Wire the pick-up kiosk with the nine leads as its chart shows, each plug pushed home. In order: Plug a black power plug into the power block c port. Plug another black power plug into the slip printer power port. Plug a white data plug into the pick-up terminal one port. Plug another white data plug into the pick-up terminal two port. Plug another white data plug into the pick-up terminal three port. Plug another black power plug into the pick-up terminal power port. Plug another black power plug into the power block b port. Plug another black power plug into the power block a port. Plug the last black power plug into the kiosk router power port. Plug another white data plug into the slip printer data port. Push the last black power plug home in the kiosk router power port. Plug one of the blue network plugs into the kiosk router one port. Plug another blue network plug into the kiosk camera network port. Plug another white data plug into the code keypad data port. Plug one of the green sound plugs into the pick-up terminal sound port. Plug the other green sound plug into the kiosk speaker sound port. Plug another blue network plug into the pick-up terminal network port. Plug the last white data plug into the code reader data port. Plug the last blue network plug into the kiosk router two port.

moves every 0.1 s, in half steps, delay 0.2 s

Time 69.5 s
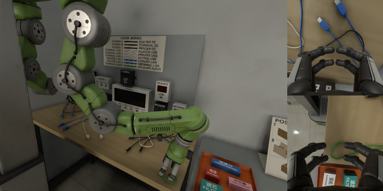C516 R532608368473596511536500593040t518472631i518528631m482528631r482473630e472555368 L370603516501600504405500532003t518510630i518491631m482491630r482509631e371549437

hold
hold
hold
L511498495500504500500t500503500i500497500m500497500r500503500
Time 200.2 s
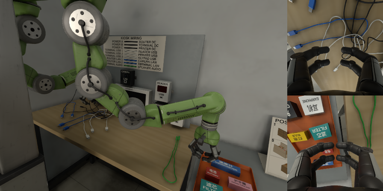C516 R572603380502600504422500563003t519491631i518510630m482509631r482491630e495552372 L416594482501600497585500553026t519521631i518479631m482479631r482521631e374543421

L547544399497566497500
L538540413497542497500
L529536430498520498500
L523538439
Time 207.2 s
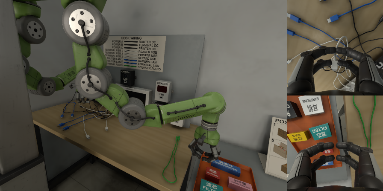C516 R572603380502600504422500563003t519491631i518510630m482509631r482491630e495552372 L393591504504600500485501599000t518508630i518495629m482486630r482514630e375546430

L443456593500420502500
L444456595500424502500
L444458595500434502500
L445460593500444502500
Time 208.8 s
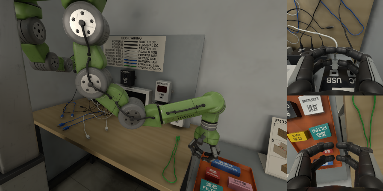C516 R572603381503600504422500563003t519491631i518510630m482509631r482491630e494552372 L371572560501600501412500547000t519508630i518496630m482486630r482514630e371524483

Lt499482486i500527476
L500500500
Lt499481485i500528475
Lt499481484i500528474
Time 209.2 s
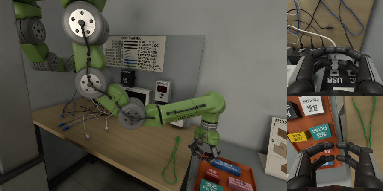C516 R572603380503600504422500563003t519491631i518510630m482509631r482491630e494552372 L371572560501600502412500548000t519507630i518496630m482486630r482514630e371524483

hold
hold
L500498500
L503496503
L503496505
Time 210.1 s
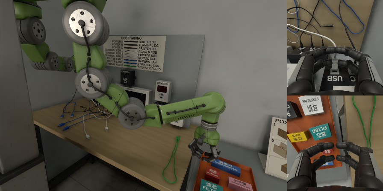C516 R572603381503600504422500563003t519491631i518510630m482509631r482491630e494552372 L373572563501600502412500548000t519506630i518496630m482486630r482514630e372522485

L503498505
L504496507
L506496509
L507496511
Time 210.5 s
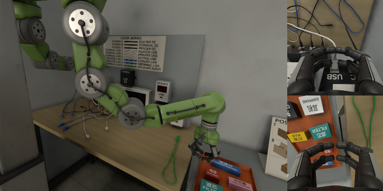C516 R572603380503600504422500563003t519491631i518510630m482509631r482491630e494552372 L373572563501600501412500548000t519506630i518496630m482486630r482514630e372521486

L507496513
L507496513
L507494515
hold
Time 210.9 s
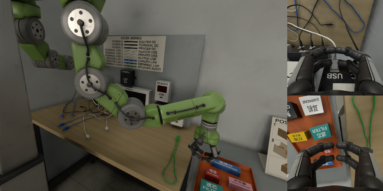C516 R572603380503600504422500563003t519491631i518510630m482509631r482491630e495552372 L374572565501600501412500548000t519506630i518496630m482486630r482514630e373520488

L504494509
L504496509r500469475
hold
hold
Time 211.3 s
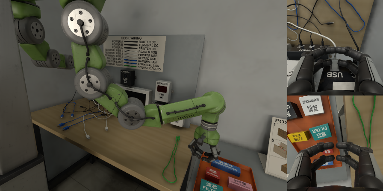C516 R572603380503600504422500563003t519491631i518510630m482509631r482491630e495552372 L374572565501600501412500547000t519506630i518496630m482486630r482514630e373519488

hold
L503498505t499482485i500527476m500530477r500470477
L500498502t499492492i500515487m500520487r500480487
Lt500506499i500495498m500503497r500497497
Lt500513501i500484501m500494500r500506500
L502498502t500512501i500483500m500493500r500507500
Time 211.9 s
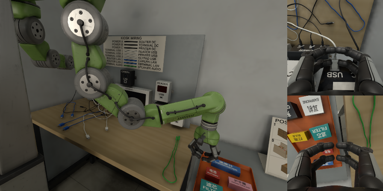C516 R572603380503600504422500563003t519491631i518510630m482509631r482491630e495552372 L374572565501600502412500548000t518508630i518496630m482486630r482514630e373520488

Li500485502m500493501r500507501
Lt500503501i500494501m500497501r500503501
L497496495i500499500
L494486493t500499500i500501500m500501500r500499500
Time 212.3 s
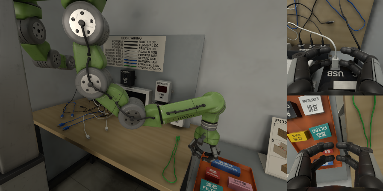C516 R572603381503600504422500563003t519491631i518510630m482509631r482491630e494552372 L375572566501600502412500548026t518521631i518479630m482479630r482520630e373520488

L493478489
L490474482i500501500
L486478473
L478482456
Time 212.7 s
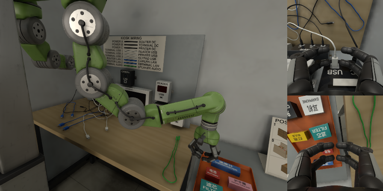C516 R572603380503600504422500563003t519491631i518510630m482509631r482491630e494552372 L374569564501600502412500548025t518520631i518479631m482480631r482520631e372520486

L469490437
L467498419498498500500
L471506408496490501500t500498500i500502500m500502500r500498500
Re502502502 L477514399492466502500t500498498i500504498m500504498r500496498e497516423
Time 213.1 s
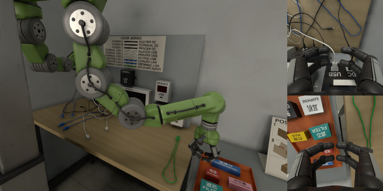C516 R572603381503600504422500563003t519491631i518510630m482509631r482491630e494552372 L368566552501600503412499547024t518520631i518480630m482480631r482520631e370526476

L484522395486440503500t500499500i500501500m500501500r500499500
L491534406482424502500t500498499i500504498m500504498r500496498
L495548423482416500500t500500501i500499501m500499501r500501501
L497562443481414498500
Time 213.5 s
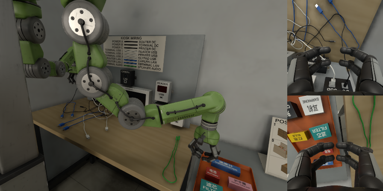C516 R572603380503600504422500563003t519491631i518510630m482509631r482491630e494552372 L364569533499600498402500519020t518518630i518482630m482482630r482518630e369531460

L499570459480414494500
L499576469482414492500
L499578478484414491500
L498582484488418491500
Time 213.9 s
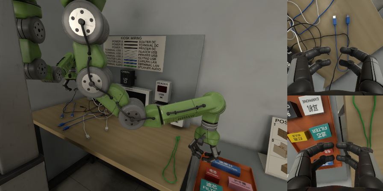C516 R572603380503600504422500563003t519491631i518510630m482509631r482491630e495552372 L364582522507599487409501458020t518518631i518482630m482482630r482518631e367540456

L501584494491424488500
L503582514493438489500
L508572535496454493500
L513552548501474496500
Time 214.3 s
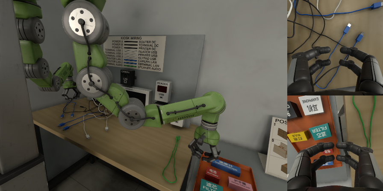C516 R572603380503600504422500563003t519491631i518510630m482509631r482491630e495552372 L365600520523596485447500415021t518518631i518481630m482482631r482518631e365553455

L518532551
L519516549
L521508548
L521502548
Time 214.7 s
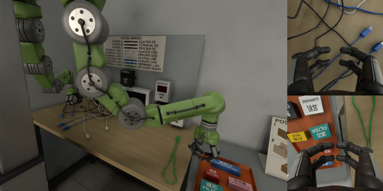C516 R572603381503600504422500563003t519491631i518510630m482509631r482491630e495552372 L368610530527595488461499408021t518518631i518481630m482482631r482518631e364552463

L521500547
L517498539
L513498530
L506498515
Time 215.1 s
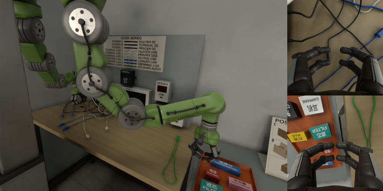C516 R572603380503600504422500563003t519491631i518510630m482509631r482491630e494552372 L373611541527596488461500408021t518518631i518481630m482482631r482518631e365545472

hold
hold
hold
L500498498500500500500
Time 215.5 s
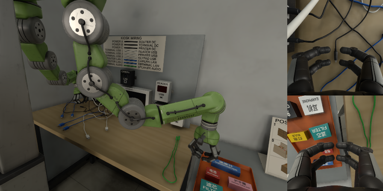C516 R572603381503600504422500563003t519491631i518510630m482509631r482491630e494552372 L374611543527596489461500408021t518518631i518481630m482482631r482518631e366544474

L500500498
L498510498500498500500
L498522498
L498530498500498500500
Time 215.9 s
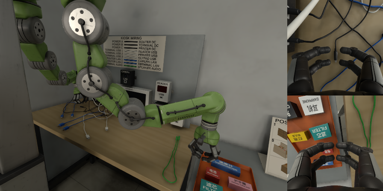C516 R572603380503600504422500563003t519491631i518510630m482509631r482491630e494552372 L374612543527596489461500408021t518518631i518481630m482482631r482518631e366544474

L500534498500498500500
L500530498
L500522498t500497500i500503500m500503500r500497500
L498512498t500495500i500505500m500505500r500495500
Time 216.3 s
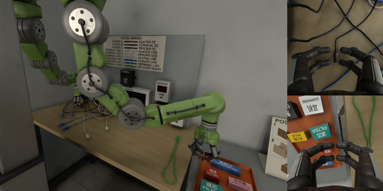C516 R572603380503600504422500563003t519491631i518510630m482509631r482491630e494552372 L374618543527596489462500407021t518518631i518481630m482482631r482518631e365543475

Lt500495500r500495500
Lt500496500i500505500m500505500r500495500
Lt500497500i500505500m500504500r500496500
Lt500497500i500505500m500504500r500496500
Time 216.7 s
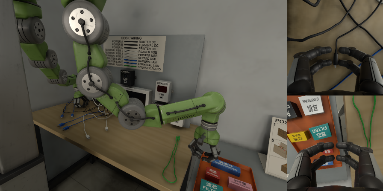C516 R572603380503600504422500563003t519491631i518510630m482509631r482491630e494552372 L374620543527596489463500407012t518513631i518486630m482486630r482514630e365542476

Lt500497500i500505500m500499501r500501501
Lt500496500i500505500
Lt500496500i500505500m500499500r500501500
Lt500496500i500504500
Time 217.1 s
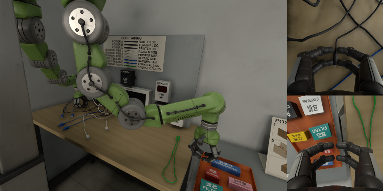C516 R572603380503600504422500563003t519491631i518510630m482509631r482491630e495552372 L374620543527596489463500407003t518510631i518491631m482488630r482512630e365542476

Lt500501500i500501500m500501500r500499500
Lt500499498i500503498m500503499r500497499
hold
Lt500491493i500513490m500514492r500486492
Lt500489492i500517487m500518489r500482489
L499500496t500493496i500511493m500512494r500488494
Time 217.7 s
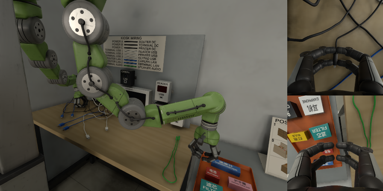C516 R572603380503600504422500563003t519491631i518510630m482509631r482491630e495552372 L374621543527596489463500407000t518508630i518495630m482488630r482512630e365542476

Lt500499499i500503498m500505498r500495498
Lt500502501i500499500m500501500r500499500
Lt500502500
hold
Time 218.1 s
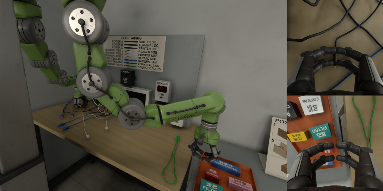C516 R572603380503600504422500563003t519491631i518510630m482509631r482491630e494552372 L374621543527596489463500407000t518507629i518495629m482489629r482511629e365542475

L499500496
L498494490500504500500t500492495i500512492m500514493r500487493
L496488482500512500500t500484489i500522482m500524483r500476483
L491486471500532500500t500483487i500524479m500527479r500473479
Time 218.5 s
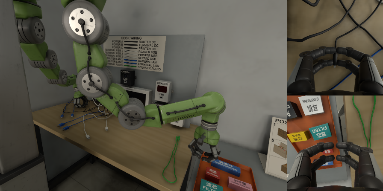C516 R572603380503600504422500563003t519491631i518510630m482509631r482491630e494552372 L374621543527596489462500407000t518509629i518494629m482488630r482512630e365543475

L489490461500552500500t500488492i500518486m500522485r500478485
L489498453500556500500t500493495i500513491m500517490r500483490
L489502453500546500500t500497497i500507495m500511494r500488494
L493508461498526500500t500501500i500501499m500505498r500494498
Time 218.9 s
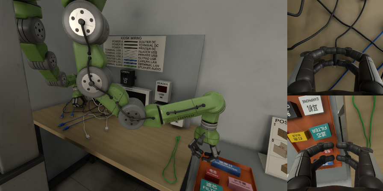C516 R572603380503600504422500563003t519491631i518510630m482509631r482491630e494552372 L372619535522596482435500424000t518506628i518496628m482489629r482511629e366546471

L495510470t500504501i500497501m500502499r500498499
L498506484t500506501i500493501m500500499r500500499
Lt500510502i500488502m500496500r500504500
Lt500511502i500485502m500494501r500506501
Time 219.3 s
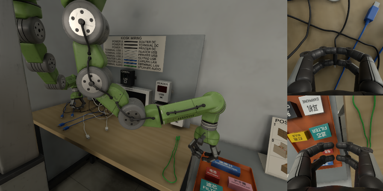C516 R572603380503600504422500563003t519491631i518510630m482509631r482491630e494552372 L371620529520596479427500432001t518510629i518493629m482488630r482512630e367550466

Li500489502m500494501r500506501
Lt500503500i500494501m500495501r500505501
Li500499500m500496501r500504501
Lt500499500
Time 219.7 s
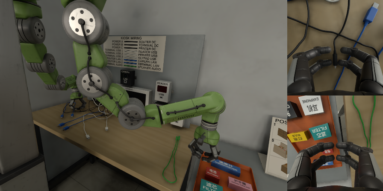C516 R572603380503600504422500563003t519491631i518510630m482509631r482491630e495552372 L371620529520596479427500432024t518521631i518480631m482483630r482516630e367550466

Lr500503501
Lt500499500i500501500m500498501
hold
Lt500499500
Lt500499500i500501500
hold
Lr500501501
L500490498502500500500
L500480498504500501500
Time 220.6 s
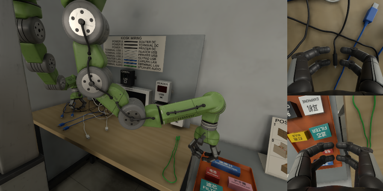C516 R572603380503600504422500563003t519491631i518510630m482509631r482491630e495552372 L371620529520596479427500432021t518519630i518481631m482481630r482519631e367550466

L501476496512500509500m500501500r500499500
L503478493521500520500
L508480488527500527500r500499499
L509482488527500527500
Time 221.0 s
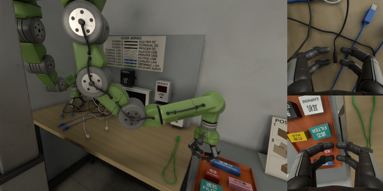C516 R572603381503600504422500563003t519491631i518510630m482509631r482491630e494552372 L371616529513598487427501432021t518519631i518481631m482481631r482519631e369554460

L509486488521500522500
L506490490513500513500
L503494495508500506500
hold
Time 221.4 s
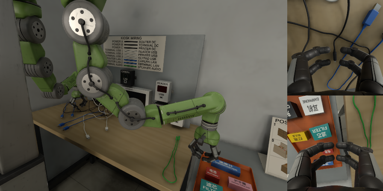C516 R572603380503600504422500563003t519491631i518510630m482509631r482491630e495552372 L373613527497600503427500432021t518519631i518481631m482481631r482519630e373559448

hold
hold
hold
hold
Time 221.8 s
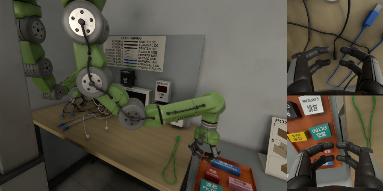C516 R572603380503600504422500563003t519491631i518510630m482509631r482491630e495552372 L373613527497600504427500432021t518519631i518481631m482481631r482519630e373559448

hold
L500500498
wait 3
Re502512502 L500512498500496500500e500514502
L500524498500492500500
L500532500500492500500
L500530502500494500500
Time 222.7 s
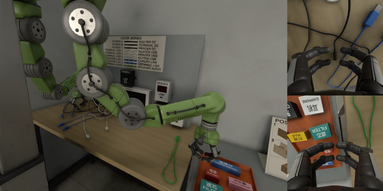C516 R572603380503600504422500563003t519491631i518510630m482509631r482491630e495554372 L373615526496600504428500430021t518519631i518481631m482481631r482519630e373561447

L500530498
L500524498
L498512498
hold
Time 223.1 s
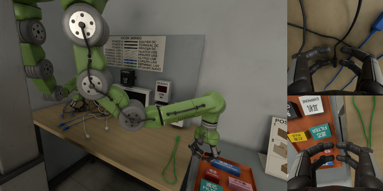C516 R572603380503600504422500563003t519491631i518510630m482509631r482491630e495554372 L373622527496600503431500428021t518519631i518481631m482481631r482519630e373561448

hold
Lt500498501i500502501m500503500r500497500
Lt500496501i500504501m500506500r500495500
hold
Lt500497500i500504500m500506499r500495500
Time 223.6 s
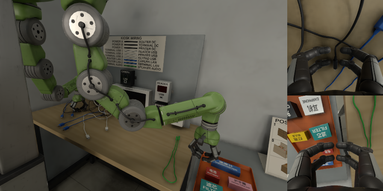C516 R572603380503600504422500563003t519491631i518510630m482509631r482491630e495554372 L373622527496600504431500428017t518517630i518483630m482483631r482517630e373561448

Lt500497500i500504500m500506499r500495500
Li500504501m500505500r500495500
Lt500497501i500504501m500500499r500501500
Lt500497501i500504501m500499500r500501500
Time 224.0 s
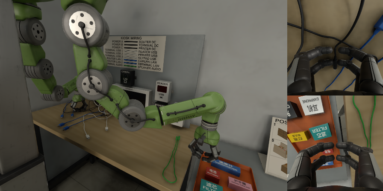C516 R572603380503600504422500563003t519491631i518510630m482509631r482491630e495554372 L373622527496600504431500428010t518513630i518487630m482489631r482513631e373561448

L497506497500500500500t500497500i500504500
Lt500497501i500504501
Lt500497501i500504501
Lt500497501i500504501
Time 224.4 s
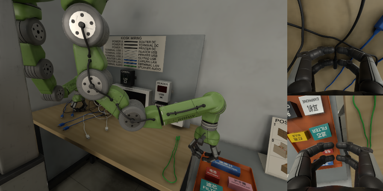C516 R572603380503600504422500563003t519491631i518510630m482509631r482491630e495554372 L373622527496600504431500428002t518510630i518491630m482488631r482514631e373561448

Lt500496500i500505500
Lt500496500i500506500
Lt500497498i500506497m500506497r500493497
Lt500489492i500518487m500519488r500481488
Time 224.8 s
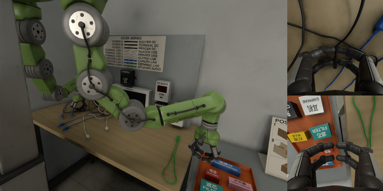C516 R572603380503600504422500563003t519491631i518510630m482509631r482491630e495554372 L373622527497600504431500428000t518508631i518492631m482488631r482514631e373561448

Lt500482485i500528476m500528478r500472478
Lt500480483i500530473m500529475r500471475
Lm500529476r500471476
Lt500481485i500529475
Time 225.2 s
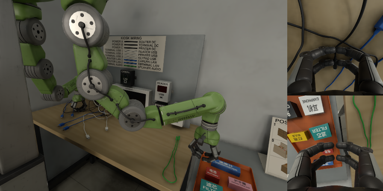C516 R572603380503600504422500563003t519491631i518510630m482509631r482491630e495554372 L373622527497600504431500428000t519507629i518494629m482490630r482511629e373561448

Lr500471477
hold
hold
hold
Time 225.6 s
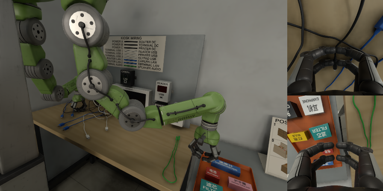C516 R572603380503600504422500563003t519491631i518510630m482509631r482491630e495554372 L373622527497600504431500428000t519507629i518494629m482490630r482511629e373561448

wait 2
L499502496
L499494496
L497482497
L498468498t500479483i500530473m500529476
L498456498
L500456498
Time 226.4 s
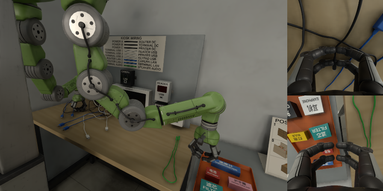C516 R572603381503600504422500563003t519491631i518510630m482509631r482491630e495554372 L373620527497600503431500428000t519507630i518494630m482490630r482509629e373561447

L498464498
L498480500
L498492500
hold
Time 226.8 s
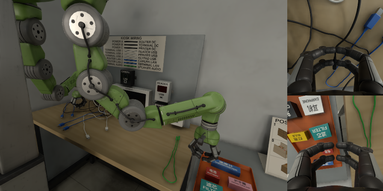C516 R572603380503600504422500563003t519491631i518510630m482509631r482491630e495554372 L373612527496600504431500428000t519507630i518494630m482490630r482510629e373561448

Lr500471476
L499498496
L497492488500504500500
L495482479500510500500
